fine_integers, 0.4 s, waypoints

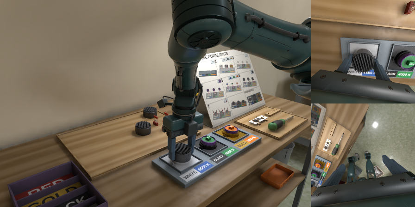R 399 -120 312, 0 0 -100, 0 -100 0, 110. L 135 492 46, 0 0 -100, 58 -82 0, 58. Base. Camera -494 521 447, 93 7 -37, 8 -100 1
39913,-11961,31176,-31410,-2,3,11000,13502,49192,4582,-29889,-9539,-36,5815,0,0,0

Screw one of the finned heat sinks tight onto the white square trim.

39898,-11932,31175,-31411,-7,1,11000,13474,49184,4446,-31075,-4580,-64,5222,-5,-1,-5
